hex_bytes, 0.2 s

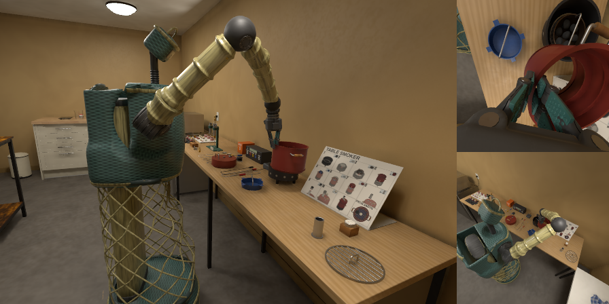R 266 275 1285, 12 99 0, 99 -12 11, 8. Base. Camera 545, 1 24 97, 100 -3 0

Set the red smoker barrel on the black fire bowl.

A2D87E7BE7F58007EDFFF800800800
